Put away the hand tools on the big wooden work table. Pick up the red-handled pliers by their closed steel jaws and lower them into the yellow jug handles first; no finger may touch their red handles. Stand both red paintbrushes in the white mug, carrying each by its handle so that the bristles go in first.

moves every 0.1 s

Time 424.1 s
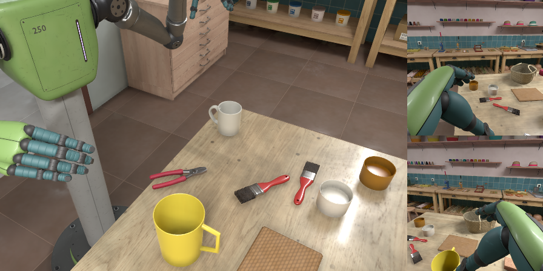C539 R444594359565567537574457448096t515488623i521606624m504606625r487607622l472604602e348639378 L501593518506568427411538527096t515512623i521394624m504394625r487393622l472396602e465649594

hold
Lm500502500
Li498500500m500519499r500511501l500502501
Li496500500m500544485r500542494l502524507
Li495500500m501555462r502564467l506554496
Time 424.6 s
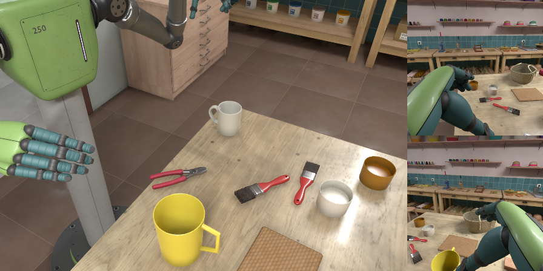C539 R444594359565567537574457448096t515488623i521606624m504606625r487607622l472604602e348639378 L501593518506568427411538527086t515512623i518395624m504427618r487422620l473410608e465649594

Lm502542456r503552448l507561468
Li498500500m502518468r502524456l504538454
Ll502512463
Lm501501494r500500495l500500483
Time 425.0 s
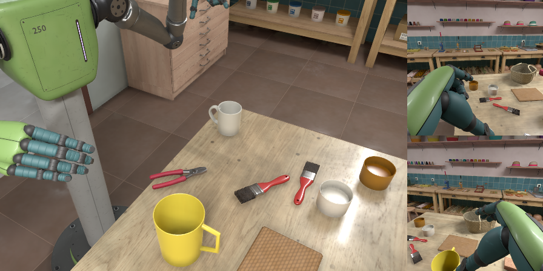C539 R444594359565567537574457448096t515488623i521606624m504606625r487607622l472604602e348639378 L501593518506568427411538527072t515512623i516395624m506456578r490460571l478461563e465649594

Li500501500m500500496r500499495l501500494
L500503495501501500500t500494501i500506501
L499509487503503500500t500489501i500511501
L498516477505506499500t500488501i499515498r500500499
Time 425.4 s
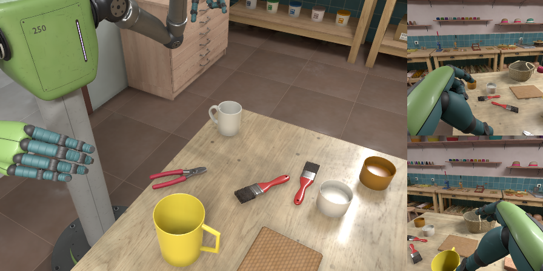C539 R444594359565567537574457448096t515488623i521606624m504606625r487607622l472604602e348639378 L501596514504570429412537531059t515504624i516404625m506456575r490460566l479461559e465649594

L498523468506508498500t500489499i499514492
L498528463507509498500t500489494i500513485
L497533460509511499500t500487485i501511485
L497535459509511499500t500489484i501509491
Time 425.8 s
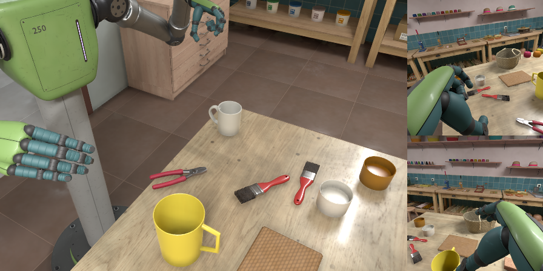C539 R444594359565567537574457448096t515488623i521606624m504606625r487607622l472604602e348639378 L500610498495578438419533549034t516488615i516422609m506456575r490460566l479461559e466646595

L497537458509511498500t501492488i501503497
L497538459509511498500i500502499
L497539460508511498500t500497498
L497539461508511498500i500503499m500500499
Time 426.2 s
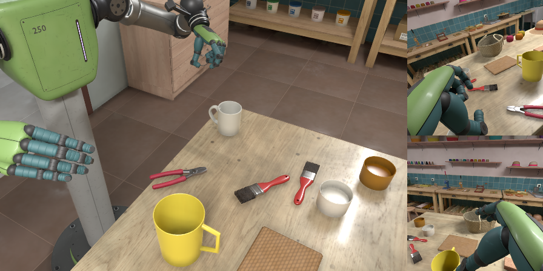C539 R444594359564567537574457449096t515488623i521606624m504606625r487607622l472604602e348639378 L498627481487586450430528566026t516482607i516425607m506456575r490460566l479461559e474638595

L497539461509512498500t500497500i501505499m500500497r500500498l500499498e523498475
L497540461509512498500t500499500i500501500m500501500r500500499l500499500e520512464
L496540461509511498500i500498501r501500500l500500501
L496541461509511498500m500500501r500500501
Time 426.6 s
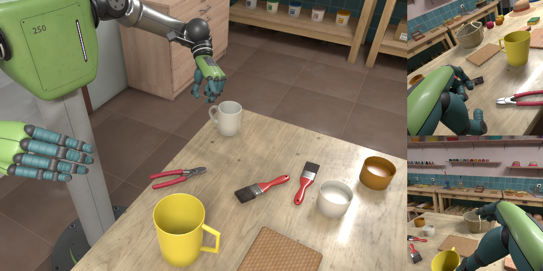C539 R444594359564567537574457449096t515488623i521606624m504606625r487607622l472604602e348639378 L497645465482592466443519580024t516480606i517426608m506457574r490460566l479461559e483641580

L496541462509511498500
L496541463509511498500
L496542463509512498500
L497540466508511498500
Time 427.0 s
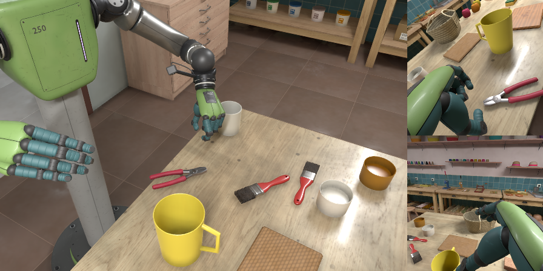C539 R444594359564567537574457448096t515488623i521606624m504606625r487607622l472604602e348639378 L495664449480596483459508591025t516481606i517425608m506456574r490460566l479461560e486649561

L497537470507509498500
L497531475506508498500
L498523481505506499500
L499514489503503499500
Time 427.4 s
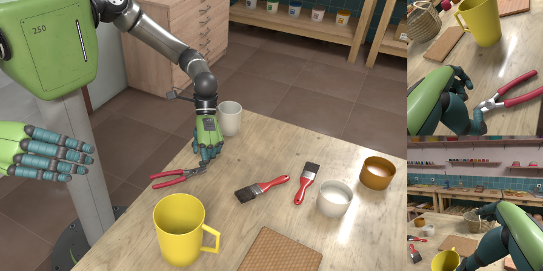C539 R444594359564567537574457448096t515488623i521606624m504606625r487607622l472604602e348639378 L495677440480598494469500595025t516481606i517425608m506456574r490460566l479461560e486653548

hold
L500501500500500500500
hold
hold
L500502501
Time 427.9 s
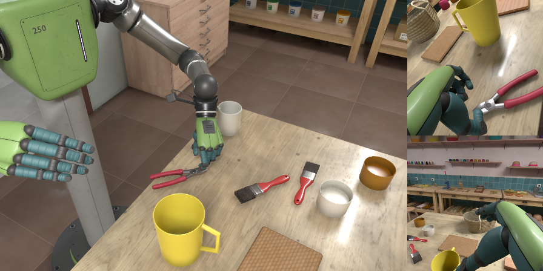C539 R444594359565567537574457448096t515488623i521606624m504606625r487607622l472604602e348639378 L495677439480598494469500595025t516481606i517425608m506456574r490460566l479461560e486653546

L500506502
L500511502
L500514502500499500500
L500514502
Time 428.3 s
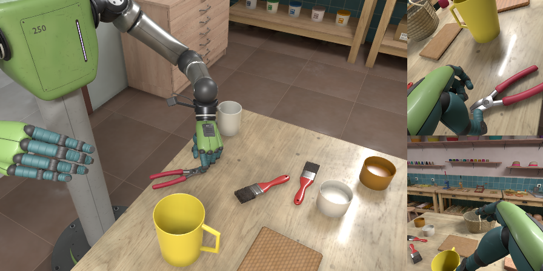C539 R444594359565567537574457448096t515488623i521606624m504606625r487607622l472604602e348639378 L495681440480598494469500595025t516481606i517425608m506456574r490460566l479461560e485654548

L500513502
L500508501
hold
hold
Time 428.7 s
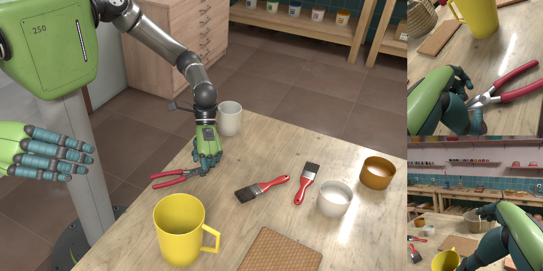C539 R444594359565567537574457448096t515488623i521606624m504606625r487607622l472604602e348639378 L495685441480598494469500595025t516481606i517425608m506456574r490460566l479461560e484655549

L500501500
L500504500
L500508500
L500511500
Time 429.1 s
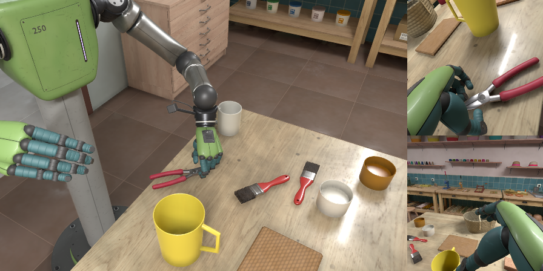C539 R444594359565567537574457448096t515488623i521606624m504606625r487607622l472604602e348639378 L495688441480598494469500595025t516481606i517425608m506456574r490460566l479461560e483656549

L500512500
L500511500
L500508500
L500504500
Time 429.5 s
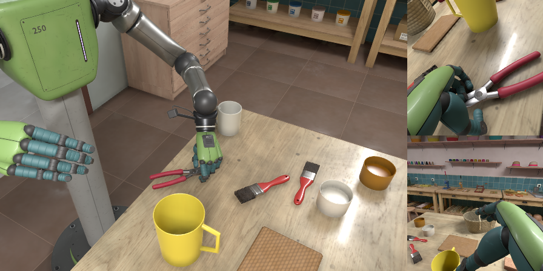C539 R444594359565567537574457448096t515488623i521606624m504606625r487607622l472604602e348639378 L495691441480598494469500595025t516481606i517426608m506456574r490460566l479461560e482657549

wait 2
L499503500
L499505500
Li499500500
hold
Lm500500501
Lt501500500
Lt501498500i500502500
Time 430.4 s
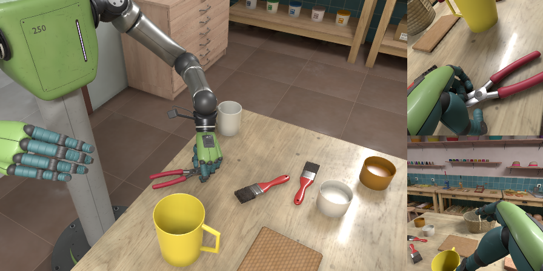C539 R444594359565567537574457449096t515488623i521606624m504606625r487607622l472604602e348639378 L495692441480598494469500595024t516481606i516426607m506456574r490460566l479461560e482657549

Lt501496500i501505500
hold
Li500505501
Li500504501
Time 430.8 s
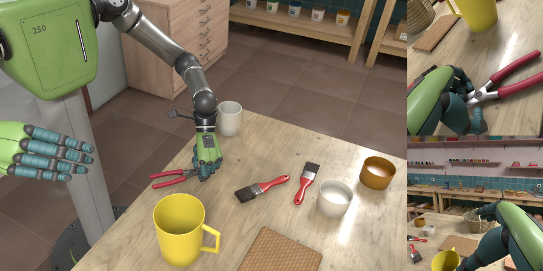C539 R444594359565567537574457449096t515488623i521606624m504606625r487607622l472604602e348639378 L495692441480598494468500595020t517478606i517431607m506456574r490460566l479461560e482657549

Li500504501
L499504501t500496501i500505501
Lt500496501i501505500
Lt500495500i501505500
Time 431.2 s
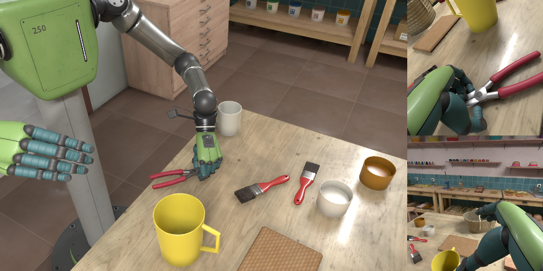C539 R444594359565567537574457449096t515488623i521606624m504606625r487607622l472604602e348639378 L495692441480598493468500595014t517476606i518436608m506456574r490460566l479461560e482657549

Li500501500
Lt500496500
Lt500498500i500503499
Lt501491497i502510495m500500497r500500497l500500498
Lt501485494i503516491l501500497
Lt501484493i503517490m500500497r500500497
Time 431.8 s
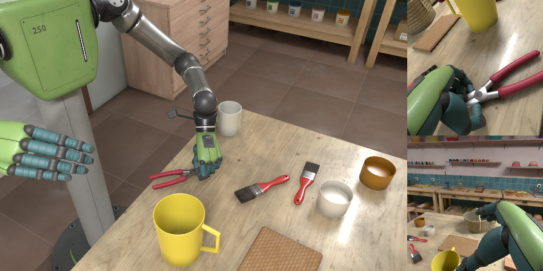C539 R444594359565567537574457449096t515488623i521606624m504606625r487607622l472604602e348639378 L495692441480598494468500595009t518471605i518438607m506456572r490460564l479461558e482657549

L499500500t501483493i503518491m500500497r500500497l501499497
L499496500500500499500i503518491m500500497r500500497
L499488499501500497500m500500497r500500497l500500498
L498479499502500494500t502489495i500515492m500500497r500500497l500500498
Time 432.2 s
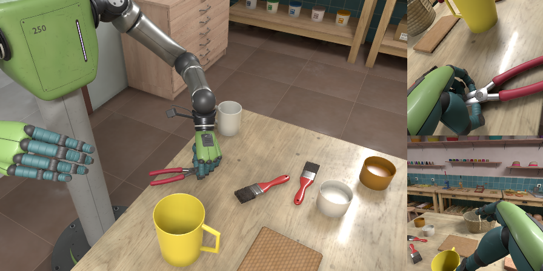C539 R444594359565567537574457449096t515488623i521606624m504606625r487607622l472604602e348639378 L494690441482598494468500595008t516470606i520438608m506456569r490460561l479460555e483657549

L496471498503500490500t502494497i500511495m500500497l500500498
L495467498504500486500t502495497i500510495m500500497r500499497l500499498
L493464497505501484500t502493496i500512494m500500497l500499498
L492463495504502484500t502491495i502514492m500500497l500499498
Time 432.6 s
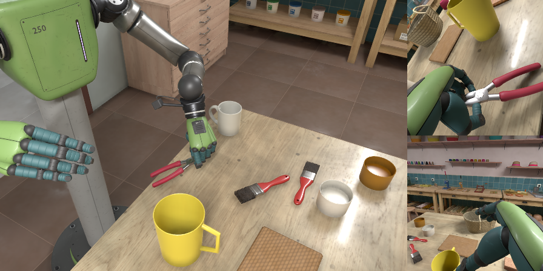C539 R444594359565567537574457449096t515488623i521606624m504606625r487607622l472604602e348639378 L493676440502600500469500595008t518470607i519437609m506456565r490459558l478459553e487653544

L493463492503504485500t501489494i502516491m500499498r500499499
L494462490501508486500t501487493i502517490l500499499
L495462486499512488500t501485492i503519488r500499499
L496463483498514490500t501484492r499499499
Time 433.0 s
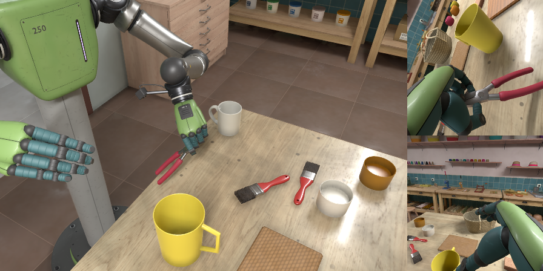C539 R444594359565567537574457449096t515488623i521606624m504606625r487607622l472604602e348639378 L491660436524597500481505598009t518470607i518437609m506455563r490458557l478458551e491647535

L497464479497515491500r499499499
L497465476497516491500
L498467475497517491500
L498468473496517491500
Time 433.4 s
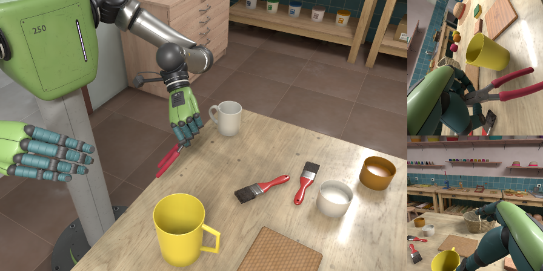C539 R444594359565567537574457448096t515488623i521606624m504606625r487607622l472604602e348639378 L490644425537592489506509599009t518470607i518438608m506455563r490458556l478458551e495639526

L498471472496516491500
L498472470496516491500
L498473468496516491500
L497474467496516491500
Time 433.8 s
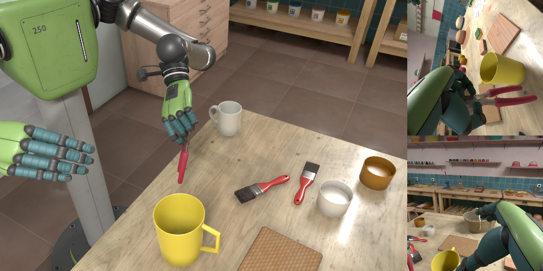C539 R444594359564567537574457448096t515488623i521606624m504606625r487607622l472604602e348639378 L490632411545586474531512594008t519469606i518438609m506455563r490458556l478458551e496632517

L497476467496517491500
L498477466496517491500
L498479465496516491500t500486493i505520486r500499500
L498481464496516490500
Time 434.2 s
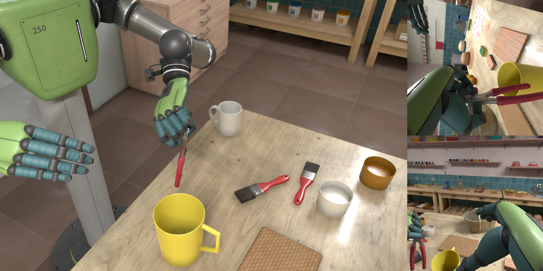C539 R444594359564567537574457449096t515488623i521606624m504606625r487607622l472604602e348639378 L490622395548577458555510583007t519469605i518438610m506455563r490457556l478458551e496624506

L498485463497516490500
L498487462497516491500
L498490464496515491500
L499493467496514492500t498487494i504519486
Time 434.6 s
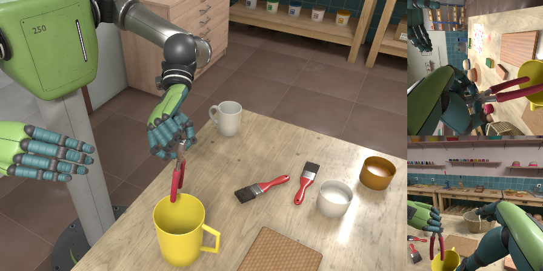C539 R444594359564567537574457448096t515488623i521606624m504606625r487607622l472604602e348639378 L489616378547568443574504567007t520468605i518438610m506455563r490457556l478458551e492617495

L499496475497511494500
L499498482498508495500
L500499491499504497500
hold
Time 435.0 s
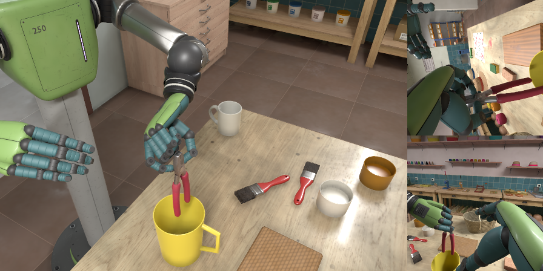C539 R444594359565567537574457448096t515488623i521606624m504606625r487607622l472604602e348639378 L489614369544563436582500557007t520468605i519438610m506455563r490457556l478458551e488614489

hold
hold
L498505503500500501500
L497511505499500501500
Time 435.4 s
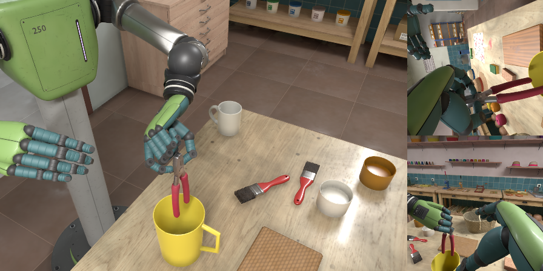C539 R444594359565567537574457448096t515488623i521606624m504606625r487607622l472604602e348639378 L488616370543563436582501557007t520468605i519438610m506455563r490457556l478458551e488615489

L497519506499500502500
L497526506499500502500
L498533504t498488495i503520485
L498537502
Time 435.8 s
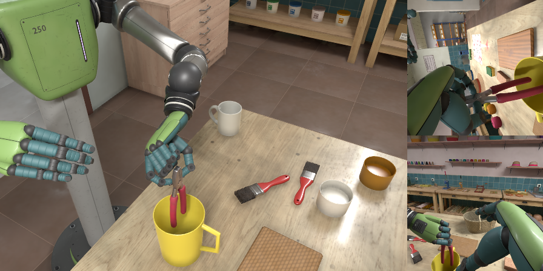C539 R444594359565567537574457448096t515488623i521606624m504606625r487607622l472604602e348639378 L487629372542563435582503557007t520468606i518438610m506455563r490457556l478458551e488624493

L499539500
L498538499
L499537499
L499534499
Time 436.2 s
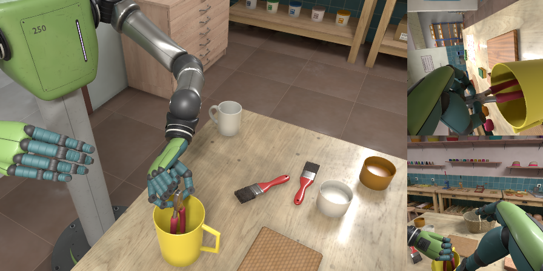C539 R444594359565567537574457448096t515488623i521606624m504606625r487607622l472604602e348639378 L487645372542563435582503557007t519469606i518438610m506455563r490457556l478458551e486632495

L499530500
L499524500
L500515500
L500509500
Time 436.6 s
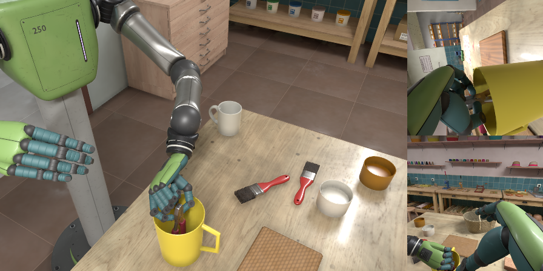C539 R444594359565567537574457448096t515488623i521606624m504606625r487607622l472604602e348639378 L487655372543563435582503557007t519469606i518438610m506455563r490457556l478458551e484637497

Lt498488495i505520484
L499501500
hold
hold
Lt498491497i504516489
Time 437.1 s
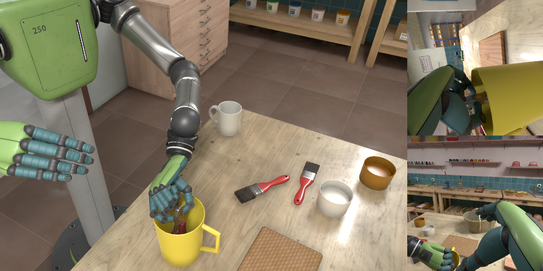C539 R444594359565567537574457448096t515488623i521606624m504606625r487607622l472604602e348639378 L486656371542563435582503557007t519469606i518438609m506455563r490457556l478458551e483638497

Lt499497499i501506497
Lt500501500i500499500
Lt500502500
Lt500503500i500498499
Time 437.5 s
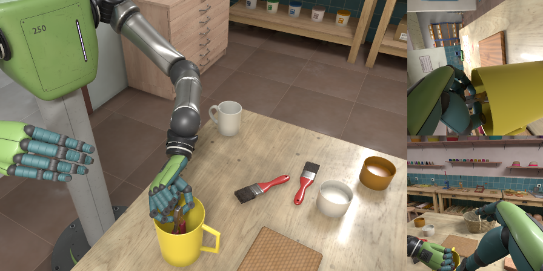C539 R444594359565567537574457448096t515488623i521606624m504606625r487607622l472604602e348639378 L486655372542563435582503557009t519470606i517437610m506455563r490457556l478458551e483638497

Lt500503500i500497500
Lt499506501i499493499m500500502r500501501l500501501
Lt497511500i499489499m500501505r500500503l500500503
Lt497512500m500502507r500501504l500501504
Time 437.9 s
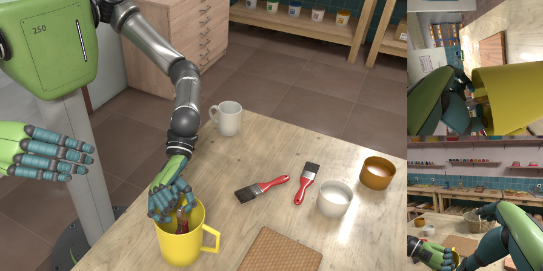C539 R444594359565567537574457448096t515488623i521606624m504606625r487607622l472604602e348639378 L486655371542563435582503557019t519477607i517430609m506455565r490458557l478459552e483638497

Lt496510499m500501507r500503505l501503504
Lt496506498i500499499m500500506r500502506l501502505
hold
Lt497502498r500499503
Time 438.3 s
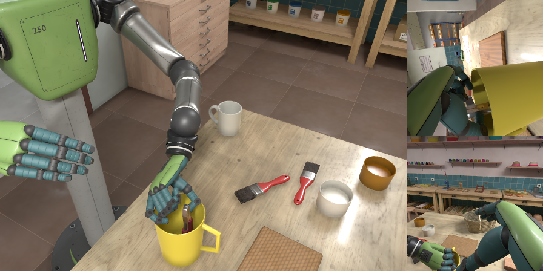C539 R444594359565567537574457448096t515488623i521606624m504606625r487607622l472604602e348639378 L486655371542563435582503557030t516486607i517425607m506457573r490460564l478461558e483638497

Lt498501498m500500501r500500502l501500502
Lt499500498
hold
Lt500500498
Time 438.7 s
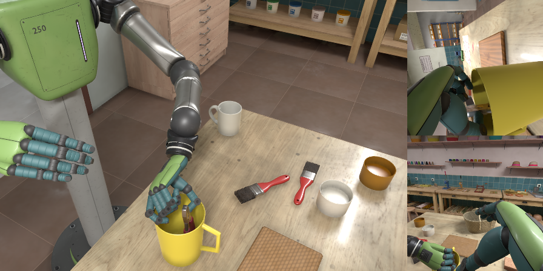C539 R444594359565567537574457448096t515488623i521606624m504606625r487607622l472604602e348639378 L486655372542563435582503557028t515484607i517425607m506457574r490460566l479461560e483638497

Lt500500498
Lt500500498
Lt500500498
hold
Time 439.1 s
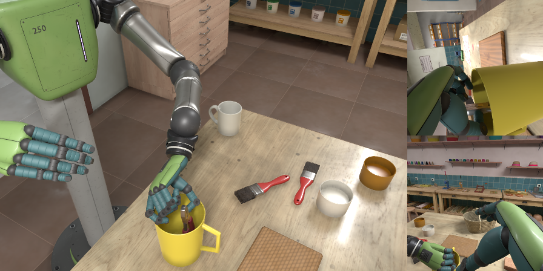C539 R444594359565567537574457448096t515488623i521606624m504606625r487607622l472604602e348639378 L486655372542563435582503557027t516483606i517425607m506457574r490460566l479461560e483638497

hold
L499494502
L498487505500499500500
L496479509
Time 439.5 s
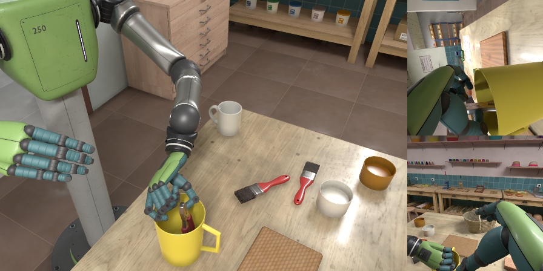C539 R444594359565567537574457448096t515488623i521606624m504606625r487607622l472604602e348639378 L486653372543563435582503557026t516482606i517425607m506457574r490460566l479461560e484637497

L496475513500499501500
L499475518501497503500
L506479521502494504500
L514487523502490506500
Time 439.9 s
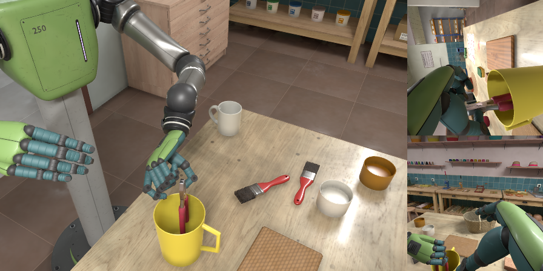C539 R444594359565567537574457449096t515488623i521606624m504606625r487607622l472604602e348639378 L486643380543565438579506561026t516482606i517425607m506457574r490460566l479461560e488635502

L521496523502488509500t499501499e510500519
L526503523503487510500
L529507522503486510500
L529510521503485510500
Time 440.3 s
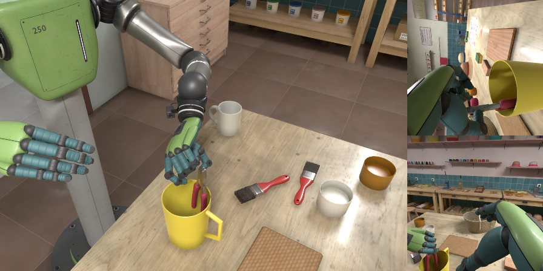C539 R444594359565567537574457448096t515488623i521606624m504606625r487607622l472604602e348639378 L497643391545573449564514576026t516482606i517425607m506457574r490460566l479461560e492637511

L529512521504485510500t500499500
L529512520504486510500t502499500
L528513520503486510500t501499500
L529513520503485510500
